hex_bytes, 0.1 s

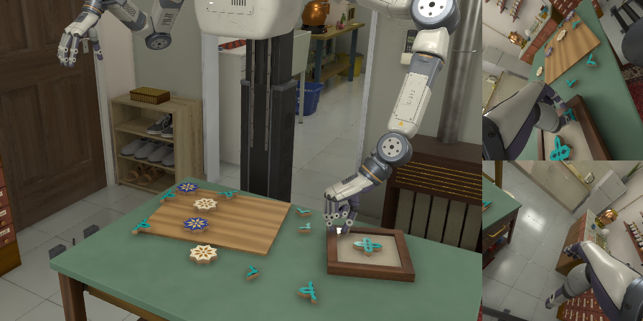R -468 303 1499, 0 100 0, -54 0 -84, 96, tips 15 -12 123, 21 106 124, 4 106 125, -13 107 122, -28 104 102. L 234 593 1015, -5 98 -20, 99 3 -10, 6, tips 15 -31 124, 15 -62 126, 7 -44 72, -10 -40 63, -22 -39 58. Base. Camera 631, 0 39 92, 100 -1 0

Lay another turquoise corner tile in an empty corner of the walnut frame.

80080080080080080000080080080080080080080080080080080080080080080080080080080D841835EEA800800800800800800800800800800800800800800800800800800
